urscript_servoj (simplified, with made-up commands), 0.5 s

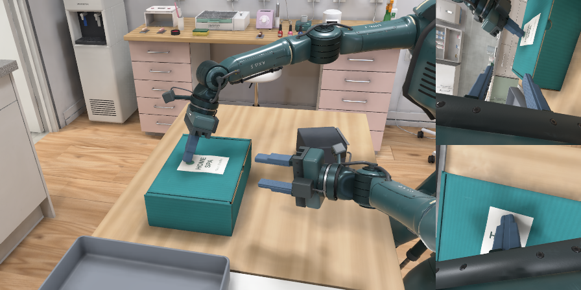R joints 87 -14 -101 25 -79 61 -167, 645 94 906, 27 27 -92, 44 -89 -13, 0. L joints 73 74 -114 137 -42 -55 24, 445 210 963, 95 -28 -13, -13 1 -99, 50. Torso joints 378. Base. Camera 373 879 1411, 21 -84 -50, -97 -22 -3
right: servoj([1.5157, -0.2495, -1.7657, 0.4344, -1.3850, 1.0586, -2.9093])
right: rq_move(255)
left: servoj([1.2722, 1.2905, -1.9957, 2.3978, -0.7326, -0.9657, 0.4163])
left: rq_move(139)
set_torso([0.378])
set_base([0.000, 0.000, 0.0000])

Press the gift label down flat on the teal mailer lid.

right: servoj([1.5387, -0.2176, -1.7698, 0.5064, -1.3904, 1.0622, -2.8664])
left: servoj([1.2718, 1.2908, -1.9951, 2.3968, -0.7333, -0.9646, 0.4169])
